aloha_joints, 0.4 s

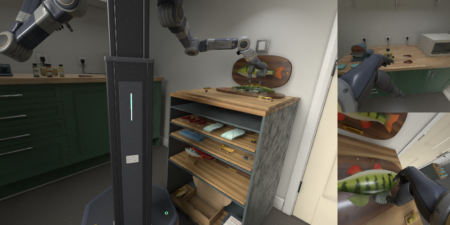R joints 52 69 85 80 -50 -59 -32, 48 -746 955, 0 0 -100, -24 -97 0, 30, tips 15 15 124, 15 76 125, 6 44 74, -10 40 66, -22 39 60. L joints 81 54 -33 135 61 -98 62, 400 318 1209, 51 -39 -76, -77 -61 -21, 96, tips 15 12 123, 21 -106 124, 4 -106 125, -13 -107 122, -28 -104 102. Torso joints 638. Base. Camera -754 39 1010, 92 -29 -26, -29 -96 4
[1.420, 0.939, -0.583, 2.356, 1.072, -1.714, 1.081, 1.00, 0.015, 0.012, 0.123, 0.021, -0.106, 0.124, 0.004, -0.106, 0.125, -0.013, -0.107, 0.122, -0.028, -0.104, 0.102, 0.901, 1.207, 1.487, 1.404, -0.867, -1.023, -0.561, 0.31, 0.015, 0.015, 0.124, 0.015, 0.076, 0.125, 0.006, 0.044, 0.074, -0.010, 0.040, 0.066, -0.022, 0.039, 0.060, 0.638, 0.000, 0.000, 0.000]

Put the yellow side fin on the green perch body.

[1.420, 0.940, -0.581, 2.357, 1.073, -1.715, 1.081, 1.00, 0.015, 0.012, 0.123, 0.021, -0.106, 0.124, 0.004, -0.106, 0.125, -0.013, -0.107, 0.122, -0.028, -0.104, 0.102, 0.854, 1.208, 1.472, 1.365, -1.357, -0.966, 0.270, 0.16, 0.015, 0.026, 0.124, 0.014, 0.067, 0.125, 0.006, 0.044, 0.074, -0.010, 0.041, 0.066, -0.021, 0.039, 0.060, 0.638, 0.000, 0.000, 0.000]
